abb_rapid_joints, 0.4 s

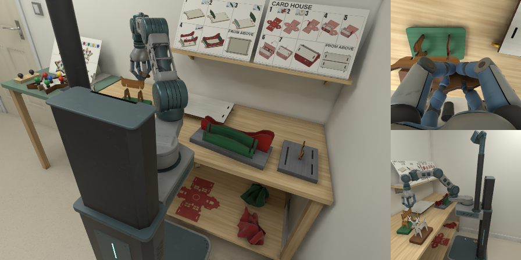R joints -14 -32 36 68 -1 77 173, 544 379 996, -1 -1 -100, -58 -81 1, 9, tips 0 -13 156, 12 0 157, 0 15 156, -15 0 156. Torso joints 589. Base. Camera -476 -316 1487, 78 27 -57, 37 -93 6
MoveAbsJ [-13.7,-32.2,36.2,67.6,-1.4,76.9,173.0], vmax, fine, tool0;
g_MoveTo 8.6;
Set_thumb [0.0,-12.5,156.2];
Set_index [12.4,0.0,156.9];
Set_middle [0.0,15.1,156.4];
Set_ring [-15.1,0.0,156.4];
Set_torso [589.2];
Set_base [0.0,0.0,0.0];

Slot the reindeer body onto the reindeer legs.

MoveAbsJ [-16.0,-29.6,35.7,69.6,-0.5,75.0,172.0], vmax, fine, tool0;
g_MoveTo 0.0;
Set_thumb [0.0,-3.3,151.6];
Set_index [-2.9,0.0,148.1];
Set_middle [0.0,0.0,148.2];
Set_ring [-0.4,0.0,148.3];
Set_base [0.1,0.0,0.0];
